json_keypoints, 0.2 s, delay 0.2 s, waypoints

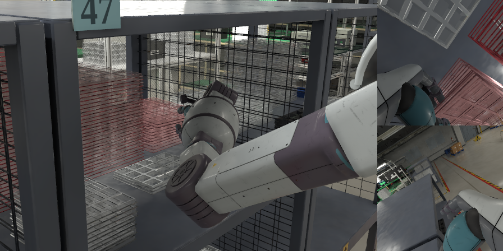R 441 -339 1434, 80 -29 -52, -40 -91 -9, 119, tips 21 -14 152, 30 130 154, 6 130 155. L 906 -247 947, 91 -41 -3, 3 0 100, 33, tips 22 -31 153, 31 -85 155, 6 -84 155. Camera -20 819 1363, 61 -73 -30, -76 -65 2
{"right": {"points": [344.5, -304.0, 1496.3, 468.0, -275.9, 1439.9, 413.1, -403.0, 1427.5], "thumb": [21.3, -13.6, 151.9], "index": [30.0, 129.6, 153.6], "middle": [5.7, 130.2, 154.5]}, "left": {"points": [796.8, -197.1, 951.1, 907.0, -246.6, 973.7, 905.2, -246.5, 920.9], "thumb": [22.0, -30.9, 153.4], "index": [31.3, -84.7, 154.5], "middle": [5.6, -83.5, 154.5]}}

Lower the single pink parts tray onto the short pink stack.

{"right": {"points": [344.3, -304.0, 1496.9, 467.8, -275.7, 1440.5, 413.0, -402.8, 1427.9]}, "left": {"points": [788.2, -196.9, 951.0, 898.6, -245.8, 973.1, 896.8, -246.0, 921.7], "thumb": [21.4, -32.4, 153.2], "index": [31.1, -84.4, 154.5], "middle": [5.6, -84.1, 154.5]}}
